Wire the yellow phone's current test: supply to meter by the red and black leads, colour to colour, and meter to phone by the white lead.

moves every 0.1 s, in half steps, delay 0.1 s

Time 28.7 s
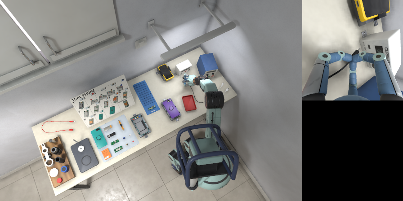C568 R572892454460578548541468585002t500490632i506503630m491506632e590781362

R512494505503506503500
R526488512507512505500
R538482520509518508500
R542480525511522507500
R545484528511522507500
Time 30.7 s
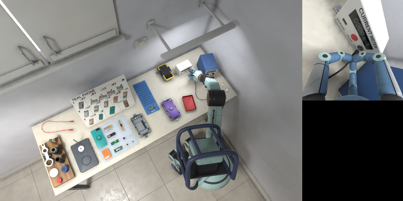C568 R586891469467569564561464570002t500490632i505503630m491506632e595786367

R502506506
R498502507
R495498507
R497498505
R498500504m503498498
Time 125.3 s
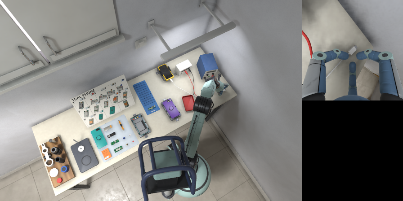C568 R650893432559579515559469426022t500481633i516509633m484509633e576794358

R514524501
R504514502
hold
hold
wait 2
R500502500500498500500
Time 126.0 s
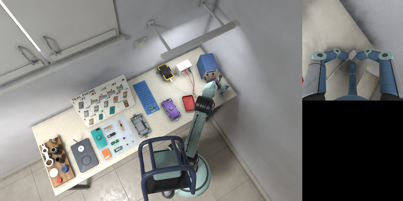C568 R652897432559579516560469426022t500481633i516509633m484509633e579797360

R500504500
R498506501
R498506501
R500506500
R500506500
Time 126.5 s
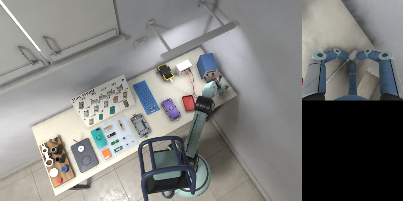C568 R652898433559579516561469427022t500481633i516509633m484509633e579798360

R500506500
R500506500
R500508500
R500500500
hold
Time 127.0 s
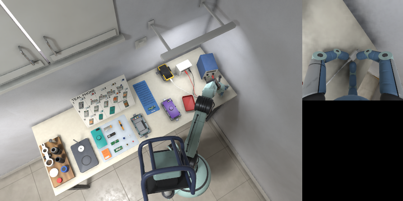C568 R652899433559579516561470427021t500481632i516509633m484510632e579798361

hold
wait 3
R500504500t500505500i495497500m504497500
R500506500
R500508500t500505500m504497500
R501508502500500497500t500504500i495497499m504497500
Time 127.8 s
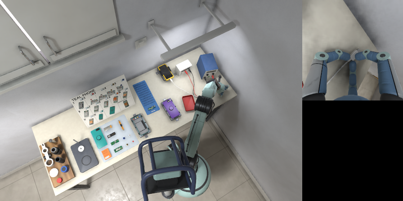C568 R652900433559579516561470427013t500486632i512507633m488508632e579798361

Rt500504500m504497500
Rt500504500i496497500
R503508497t500504500i496498500m503497500
Rt500499500i496498500m499499500
Rt500500499i499500499m500497499
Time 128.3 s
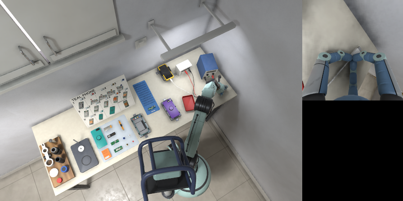C568 R652900433560578517561469427003t500490633i507504633m492507633e579799361

R502504499t500503498i497499497m503496497
R502490499i497498497m504496497
R502472499
R502462499m503496497
R500464500i498499499m503497498
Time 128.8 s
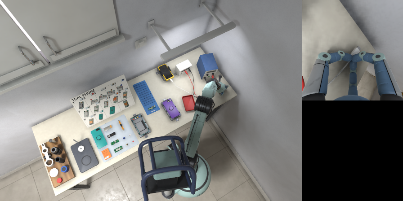C568 R652896433560578516561469427001t500490632i505503631m492506632e579797360

R500478500
hold
hold
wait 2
R494494500503492495500
R489486496507482489500
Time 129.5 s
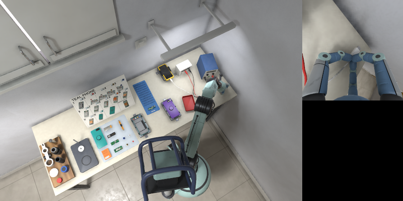C568 R652892433560578516561469427001t500490632i505503631m492506633e578795358

R482476494512472490500
R478472492516466494500
R477470491517464501500
R477468491516464510500
R477466491517468520500
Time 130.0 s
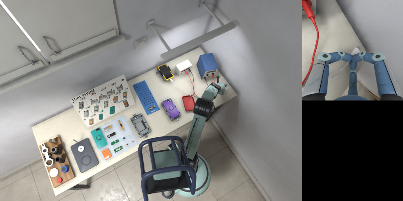C568 R647886432557571540576473441001t500490632i505503631m492506633e574784350

R477468491517474530500t500503498i497499498m504496497
R478468492509472529500t500504498
R476466494498468525500
R472466495488464520500
R469466497479464515500i497498498
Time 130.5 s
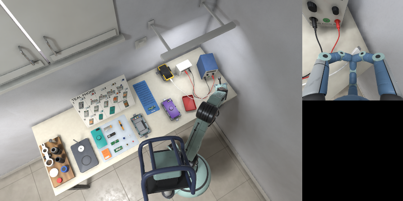C568 R640877431526576560593498463001t500490633i505503631m492506633e577776341

R462466501470462507500
R454468505462462501500
R447470508458462494500
R439474512457460489500
R429480515463458487500
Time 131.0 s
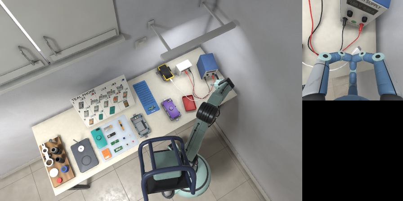C568 R627869430503592540600498497001t500491633i505503631m492506633e576776341

R419490519471454488500
R410498521482448491500t500503498i498499499m503497497
R407506523493446495500
R409512525504446502500
R411518525509448508500
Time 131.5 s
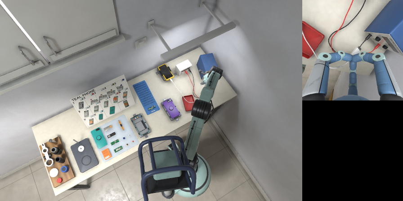C568 R605867435501598519591491542001t500491633i505503631m492506633e569779346

R424524525516454513500m504496497
R431528527523458518500i497498498
R444532527527468519500t500504498
R455534525530478520500m505496496
R467536523531488518500
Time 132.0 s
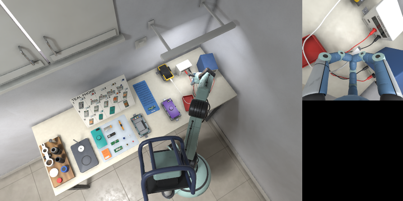C568 R584873442480593531568490573001t500490633i505503631m492506633e566780348

R476536521531496515500
R480536520529502510500
R483536520528506505500
R481534521524508501500m504496497
R481532521519508497500m505496496
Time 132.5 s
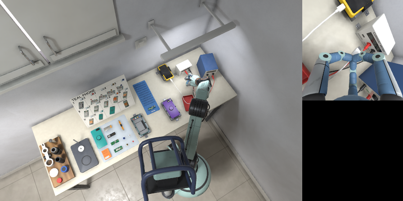C568 R577882448469578554566477571001t500491633i505503631m492506633e566782350

R481530524513506494500t500503498i498499499m503497497
R481526527509504495500
R484520527
R487516524
hold
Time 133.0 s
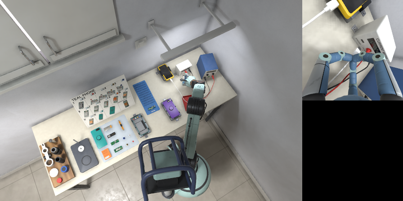C568 R572890455474573563569468565001t500491633i505503632m492506633e563786354

R498502504
hold
hold
hold
R495500507499498498500
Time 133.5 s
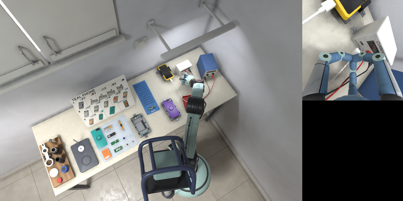C568 R571891457474573563569468565001t500491633i505503632m492506633e563787355

R490498513
R490500513499498498500
R493500511499496498500
R496500508
R498502507
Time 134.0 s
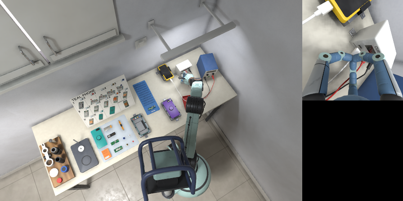C568 R569891460474574562566468567001t500491633i505503632m492506633e563789356

R498504504
R498504504
R498502504
R500500506m504497497
R498500504i497498499m505496497
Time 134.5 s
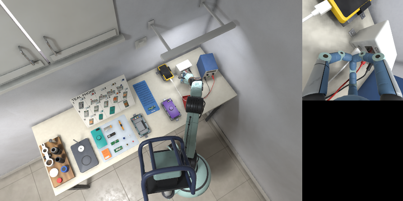C568 R569892461473574562566468567001t500491633i505503631m492506633e563790357

Rt500504498i497498498
Rm505496496
hold
hold
R498500504508500506500
R498502504517498511500
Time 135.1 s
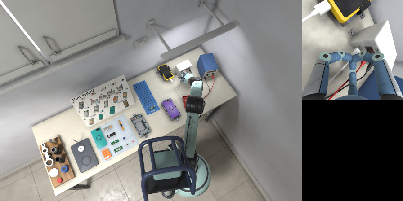C568 R569892461473574562566468568001t500490633i505503631m492505633e563790357

R498502504524498513500
R498500504526498515500
R500500506526498515500
R500500506523500512500
R496498508516500507500
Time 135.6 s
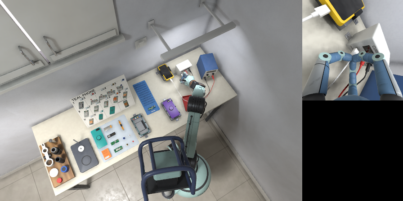C568 R568891461464557574570463562001t500490633i505503631m492505633e566792359

R495498512
R493500514
R492500515
R491500518
R490500519
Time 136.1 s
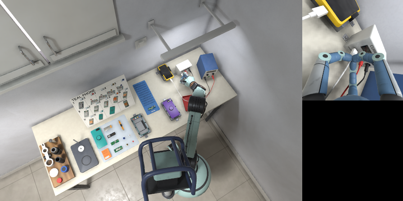C568 R568891462463551578571461559001t500490632i505503631m492506632e567793360

R490502516
R490500519
hold
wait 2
R495500510
R498500504
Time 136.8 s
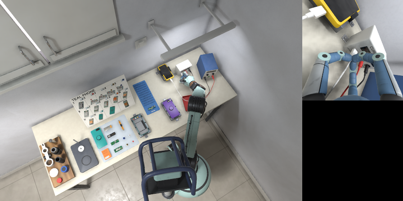C568 R568891463463551578571461559001t500490632i505502630m492506632e567794360

R502500499
R503500495
hold
Rt500503498i498499499m504496497
hold
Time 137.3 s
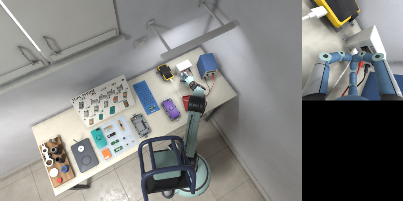C568 R568891462463550578571461559001t500491633i505503631m492506633e567793360

Rt500504497i497498498
hold
R502500496t500497501i504502502m498500500
R503500495t500484504i517510507m485507505
R503498495t500475506i526515507m476512506
R502496496t500478504i523513505m479512505
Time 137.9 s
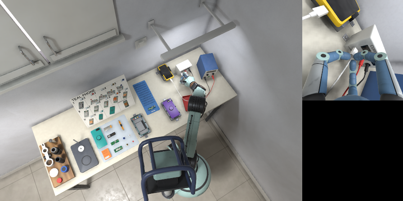C568 R569891462463550578571461559020t500481636i514508636m485509636e567793360

R503494495i514508502m484509502
R506490492t500495500m490506501
R510480484m493504501
R513468476
R517456470497498497500
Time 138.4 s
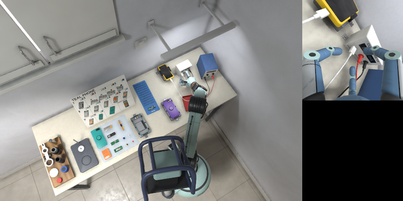C568 R570887459463550578571461559061t500463639i532519639m464521640e567791358

R517444467493496495500t500499501
R518434466489496493500m502499500
R517424467487494490500m504498499
R517422470484492487500m504498500
R516428473484492487500
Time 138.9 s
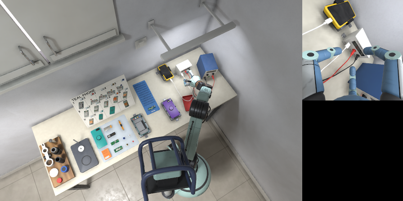C568 R575870450463559572566462565061t500462640i533519639m465520640e566779346

R513444478488494489500
R508462485492494494500
R505480493495496497500
hold
R500500500500500500500
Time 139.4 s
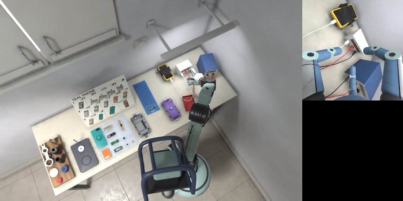C568 R578859446464567565560463571060t500462640i533519639m467519640e564772338

hold
hold
hold
hold
hold
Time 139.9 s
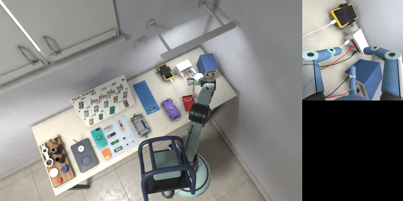C568 R577859446464567565560463571060t500462640i533519639m467519640e564772338

hold
hold
hold
hold
hold
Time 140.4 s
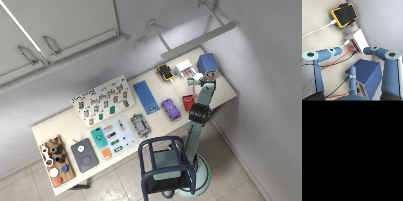C568 R577859446464567565560463571060t500462640i533519639m467519640e564772338

done
